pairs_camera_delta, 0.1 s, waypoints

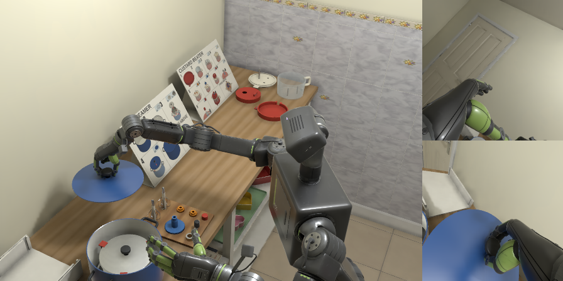R -375 119 1813, -1 82 57, -100 -2 1, 20, tips 15 26 124, 24 64 125, 6 59 125, -10 43 56, -22 42 51. L -91 235 1220, -47 -51 72, 85 -6 52, 96, tips 15 12 123, 21 -106 124, 4 -106 125, -13 -107 122, -28 -104 102. Base. Camera 1400, 1 -81 -58

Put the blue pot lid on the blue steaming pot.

R: position x=+40 y=+15 z=-38 rotation rx=+0.0 ry=+0.4 rz=-0.2 grip=-14 thumb thumb_x=+1 thumb_y=+13 thumb_z=-3 index index_x=-1 index_y=-7 index_z=-2 middle middle_x=+0 middle_y=-7 middle_z=-3 ring ring_x=-1 ring_y=+0 ring_z=+0 little little_x=+1 little_y=-1 little_z=+1 | L: position x=+0 y=+0 z=+0 index index_x=+0 index_y=+0 index_z=+0 middle middle_x=+0 middle_y=+0 middle_z=+0 | base forward=+0 left=+0 turn_left=+0.0
